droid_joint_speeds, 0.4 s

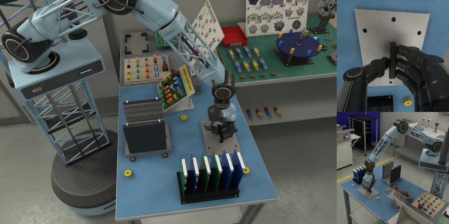R joints -40 57 6 85 -6 34 -14, 618 550 46, 4 7 -100, 47 88 8, 8, tips 0 -17 176, 30 15 179, 0 15 178, -30 15 178. Torso joints 630. Base. Camera 1076 29 928, -58 33 -75, 53 85 -4

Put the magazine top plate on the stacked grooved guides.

[0.00, -0.16, 0.00, 0.06, 0.03, 0.10, 0.05, 1.00, 0.000, 0.003, -0.003, 0.000, -0.004, -0.002, 0.000, -0.004, 0.000, 0.000, -0.005, -0.001, 0.001, 0.000, 0.000, 0.000]
